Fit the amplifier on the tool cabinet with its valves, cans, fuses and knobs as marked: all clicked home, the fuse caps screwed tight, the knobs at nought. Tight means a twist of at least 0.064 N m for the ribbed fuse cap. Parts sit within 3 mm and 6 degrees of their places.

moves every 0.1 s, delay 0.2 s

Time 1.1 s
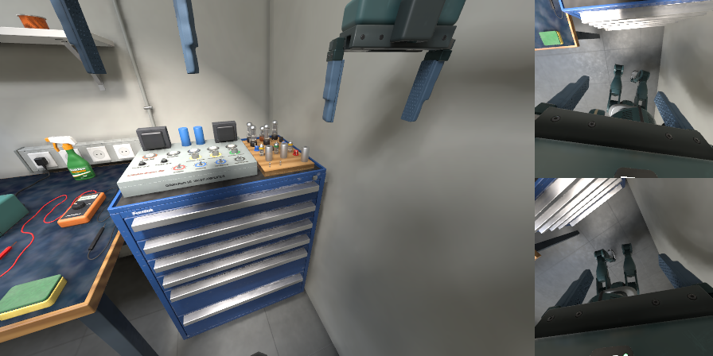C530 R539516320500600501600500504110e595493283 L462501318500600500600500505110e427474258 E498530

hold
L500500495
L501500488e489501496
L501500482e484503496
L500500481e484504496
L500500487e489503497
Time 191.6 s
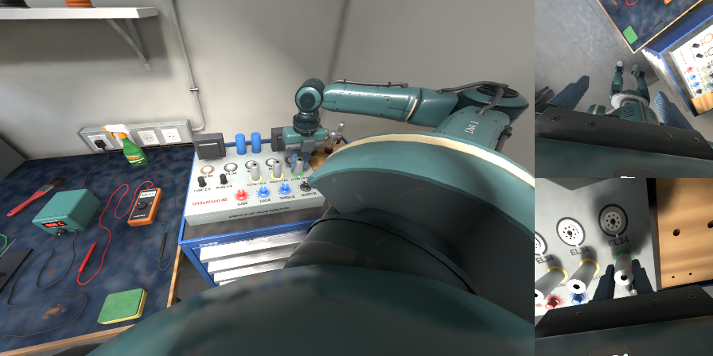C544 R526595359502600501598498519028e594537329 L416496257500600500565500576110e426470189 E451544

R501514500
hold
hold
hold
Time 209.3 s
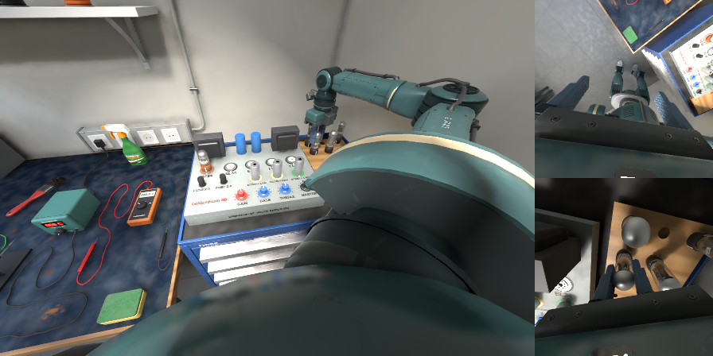C544 R547596398502600499581499559028e587538336 L416496257500600500565500576110e426470189 E451544

R495473484500501500500e507501494
R489473472e511502492
R482472461500502500500
R476471455499503500500
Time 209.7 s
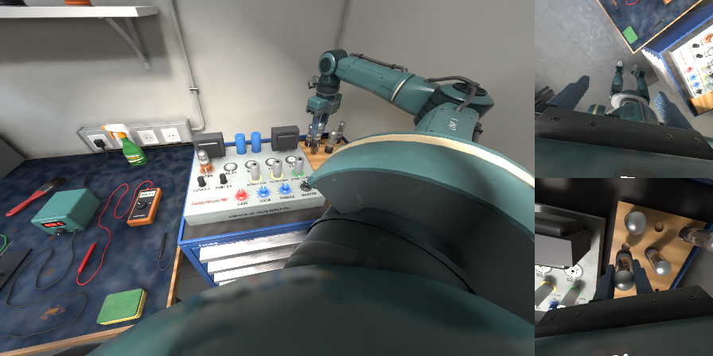C544 R546585395502600499581499559028e589538334 L416496257500600500565500576110e426470189 E451544

R469472453499503500500
R463475455499504500500
R458479460499504500500
R452483464499504500500
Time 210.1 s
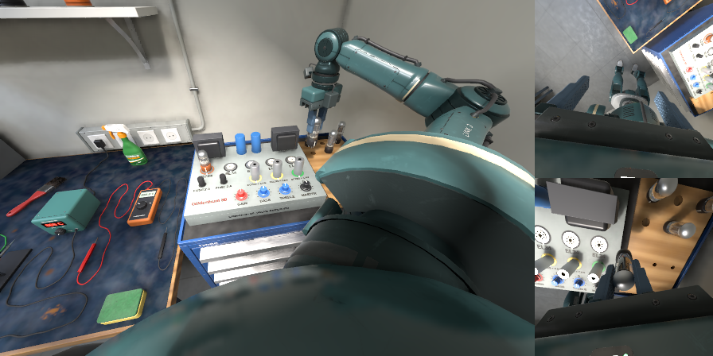C544 R536572377502600501583498556028e592538331 L416496257500600500565500576110e426470189 E451544

R445488471499504501500
R441492479499504501500
R438499488500504500500
R438505496500504500500e448496526
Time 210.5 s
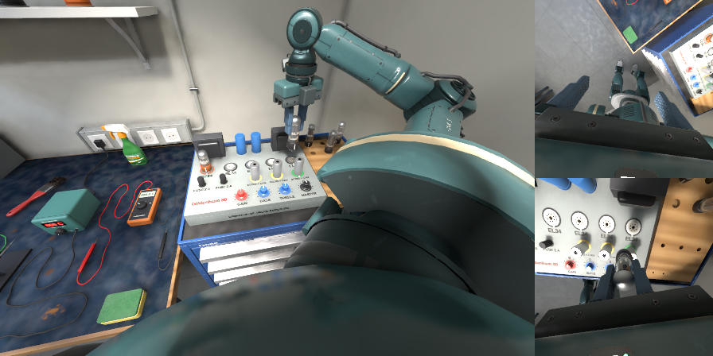C544 R517565362503600501587497550028e582538340 L416496257500600500565500576110e426470189 E451544

R439511504500503501500
R442515510500503501500
R449522515500503501500
R457525517
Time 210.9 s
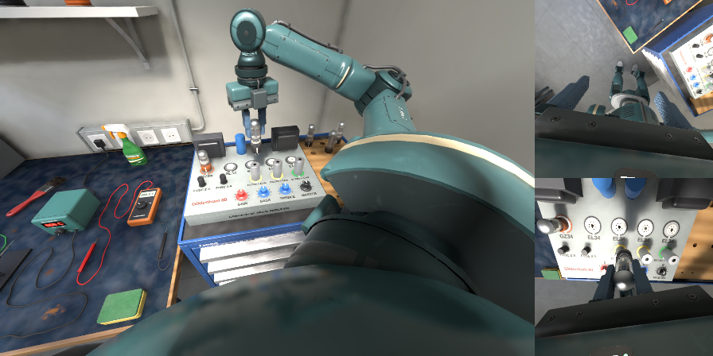C544 R490566359503600501589497545028e559537352 L416496257500600500565500576110e426470189 E451544

R472524513501501501500
R486519508
R495511505
hold
